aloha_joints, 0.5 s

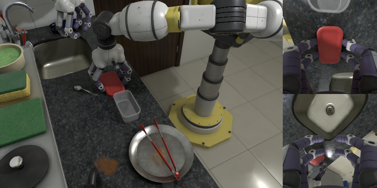R joints 112 41 -100 77 -75 98 8, 800 -420 1021, 0 0 -100, -88 -47 0, 40, tips 29 -32 211, 29 33 210, -29 32 211, -29 -32 211. L joints 109 -8 -118 55 -54 75 42, 790 -124 869, -1 -6 -100, 98 -22 0, 92, tips 29 59 234, 29 -59 235, -29 -59 234, -29 59 234. Torso joints 519. Camera 1198 647 1663, -43 -54 -72, -78 62 0
[1.909, -0.135, -2.061, 0.967, -0.940, 1.317, 0.725, 0.46, 0.029, 0.059, 0.234, 0.029, -0.059, 0.235, -0.029, -0.059, 0.234, -0.029, 0.059, 0.234, 1.959, 0.715, -1.751, 1.347, -1.306, 1.709, 0.132, 0.20, 0.029, -0.032, 0.211, 0.029, 0.033, 0.210, -0.029, 0.032, 0.211, -0.029, -0.032, 0.211, 0.519]

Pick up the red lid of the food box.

[1.954, -0.182, -2.053, 0.898, -0.935, 1.420, 0.717, 0.38, 0.029, 0.035, 0.230, 0.029, -0.023, 0.227, -0.029, -0.023, 0.226, -0.029, 0.024, 0.227, 1.959, 0.716, -1.751, 1.347, -1.306, 1.709, 0.132, 0.20, 0.029, -0.032, 0.211, 0.029, 0.033, 0.210, -0.029, 0.033, 0.210, -0.029, -0.032, 0.210, 0.520]
